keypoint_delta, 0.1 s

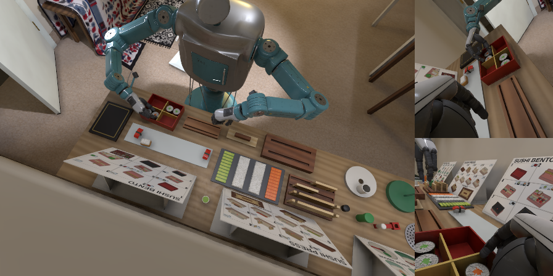R -202 925 509, 63 78 1, 30 -24 -92, 20, tips 15 23 124, 15 73 125, 6 43 71. L 116 832 416, 0 100 0, 100 0 -6, 23, tips 15 -21 124, 15 -74 125, 6 -43 74. Base. Camera 969, 6 92 38, 100 -7 0

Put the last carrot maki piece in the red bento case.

R495485503499501503502499495t500499500i500500500m500500500 L500500500496500500505500500t500500500i500501500m500500500
